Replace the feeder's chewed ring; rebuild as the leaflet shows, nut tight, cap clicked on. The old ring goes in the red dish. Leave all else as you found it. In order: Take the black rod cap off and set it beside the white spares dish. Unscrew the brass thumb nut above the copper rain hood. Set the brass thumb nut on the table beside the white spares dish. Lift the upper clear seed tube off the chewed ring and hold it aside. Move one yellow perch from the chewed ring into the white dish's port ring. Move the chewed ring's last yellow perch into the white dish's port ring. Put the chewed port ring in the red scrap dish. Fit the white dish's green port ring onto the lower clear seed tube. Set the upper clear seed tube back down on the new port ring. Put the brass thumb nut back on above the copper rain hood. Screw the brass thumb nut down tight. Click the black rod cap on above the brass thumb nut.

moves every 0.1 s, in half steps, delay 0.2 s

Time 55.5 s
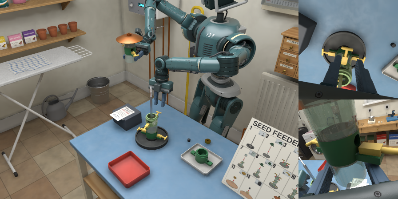C532 R472638565453518414412500547057e504590678 L509682524492599485588500452027e577615496

hold
L500500500
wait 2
L496514493
L490530485
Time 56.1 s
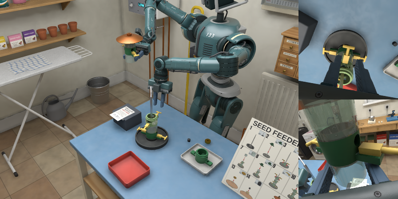C532 R472638565453518413412500547057e504590678 L508682524491598485588500452027e578615496

L489540480500498500500
L489542480
L491536487499498502500
L496526493
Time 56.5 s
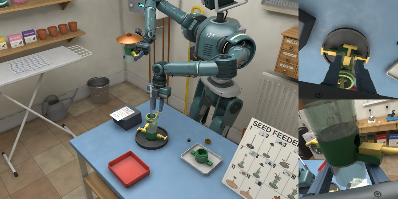C532 R472638565453518413412500547057e504590678 L506689520492598485588500453027e576619496

L499514498
hold
hold
L500500500500500500482
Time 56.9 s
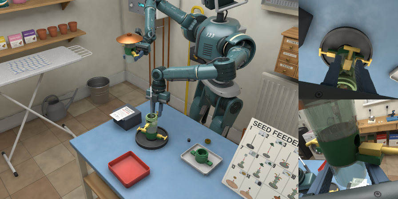C532 R472638565453518413412500547057e504590678 L505693519491598484589501454027e576620496

hold
hold
hold
hold
hold
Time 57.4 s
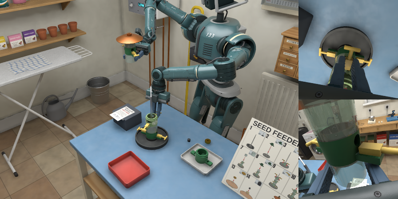C532 R472638565453518413412500547057e504590678 L505693519491598484589501454013e576620496

L500488500500500500495
L501476502500500500504
L509468511500498500500
L524468519500490500500
L556478515500468500500
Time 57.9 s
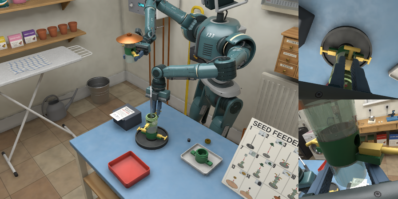C532 R472638565453518413412500547057e504590678 L507688521491598484589501455013e576619496

L585496500501444498500
L596520466501430498500e565502474
L594540437501424498500
L592548421501422498500
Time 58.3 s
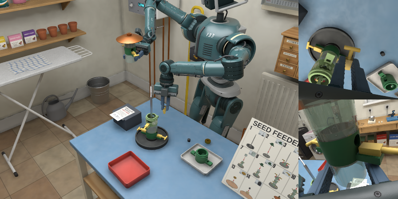C532 R472638565453518413412500547057e504590678 L521688519497598482599501488013e586618492

L590548421501422498500
L592542428498426499500
L590534437498432499500
L572524455500446500500
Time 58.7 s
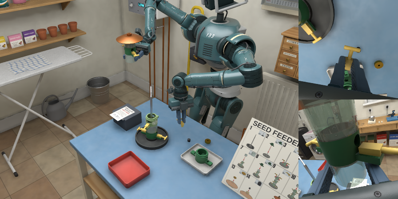C532 R472638565453518413412500547057e504590678 L541698503507598484590500543013e605624487

L551514472501462498500
L526506488
L509502496500494500500
L500500500
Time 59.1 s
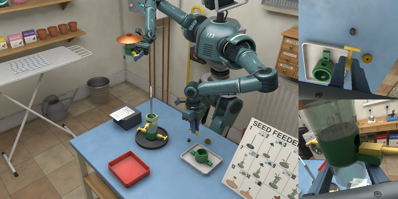C532 R472638565453518413412500547057e504590678 L553701496512598487574500568013e616627486

hold
hold
hold
L493508479498500499500
L487520455
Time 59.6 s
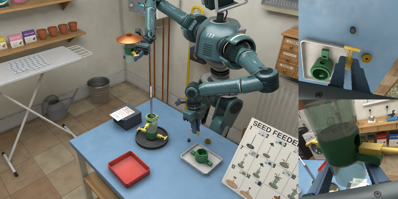C532 R472638565453518413412500547057e504590678 L553702496512599487573500568013e617628486

L481532435
L477536425498498501500e469498500
L483538441
L495536465
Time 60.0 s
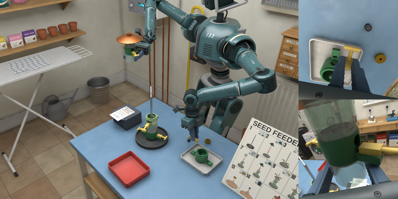C532 R472638565453518413412500547057e504590678 L549707483512598487573500569013e612628486

L502532486
L501522496
L500518500
L500514500
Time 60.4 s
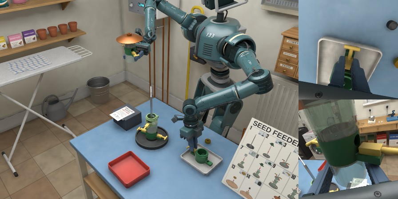C532 R472638565453518413412500547057e504590678 L548714479512598486572501569013e610629486

L500508500
hold
hold
hold
L504500501500506500500
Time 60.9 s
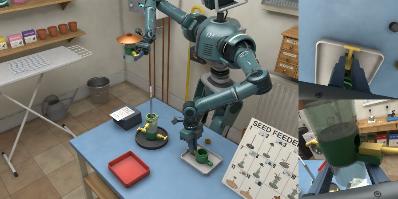C532 R472638565453518413412500547057e504590678 L548716479512598486572501569013e609629486

L505498504500514500500
L509496506501524498500
L512496509501532498500
L514498510500536500500
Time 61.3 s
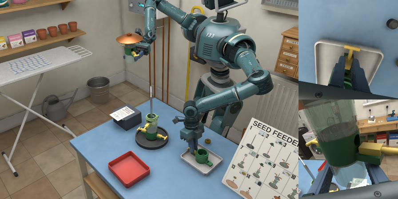C532 R472638565453518413412500547057e504590678 L549715480511598485579501561013e611629486

L514500508502536501500
L512500508502536501500
L513500506500536500500
L514500504500536500500
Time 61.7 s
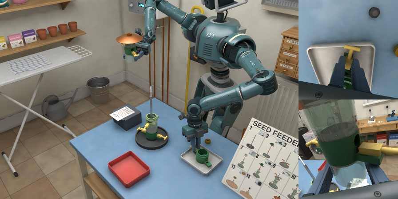C532 R472638565453518413412500547057e504590678 L552715481506598483592500538013e616630486

L515500504500536500500
L515498504500536500500
L514498502500536500500
L514500502500536500500
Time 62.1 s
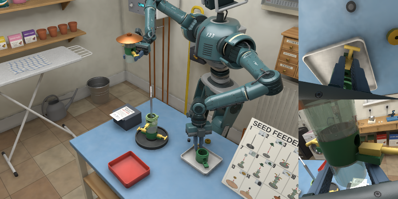C532 R472638565453518413412500547057e504590678 L555715482502598481599501512013e622631487

L516500500500536500500
L517500498502536501500
L515500498502534501500
L513500497500534500500
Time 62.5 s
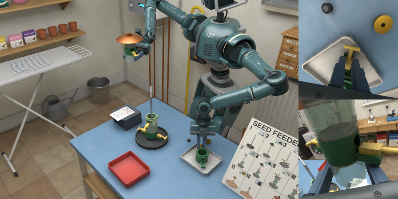C532 R472638565453518413412500547057e504590678 L558715482497598482599501485013e629632488

L514500495500536500500
L514500494500536500500
L516500494500536500500
L514500494500536500500
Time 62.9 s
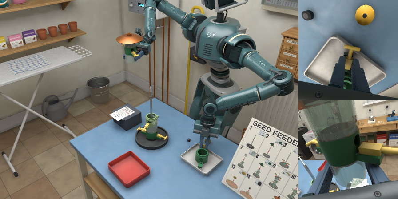C532 R472638565453518413412500547057e504590678 L561715481492598484591501460013e635633490

L512500493500536500500
L511500491500536500500
L511502491500536500500
L508502492500528500500
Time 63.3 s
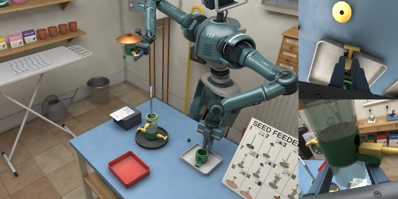C532 R472638565453518413412500547057e504590678 L564715479488598486577500437013e640633491

L506502493500518500500
L503502497500510500500
hold
hold
